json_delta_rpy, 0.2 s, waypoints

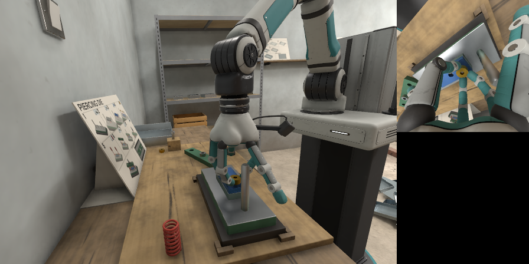R 580 151 905, -1 0 -100, 98 -20 -1, 21, tips 0 -20 146, 111 -36 131, 10 14 146, -10 15 145, -110 -36 132. Base. Camera 795 458 1112, -38 -89 -26, -91 41 -6

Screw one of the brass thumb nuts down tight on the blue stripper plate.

{"arm": {"position": {"x": -0.4, "y": 0.5, "z": -0.1}, "rotation": {"roll": -0.1, "pitch": 0.0, "yaw": -25.0}, "grip": 0.04, "thumb": {"thumb_x": 0.0, "thumb_y": 7.0, "thumb_z": -4.0}, "index": {"index_x": -5.9, "index_y": 1.6, "index_z": 5.0}, "middle": {"middle_x": -4.0, "middle_y": -4.0, "middle_z": -3.0}, "ring": {"ring_x": 1.2, "ring_y": -3.6, "ring_z": -2.3}, "little": {"little_x": 7.0, "little_y": 3.0, "little_z": 6.0}}, "base": {"forward": 0.0, "left": -0.1, "turn_left": 0.0}}
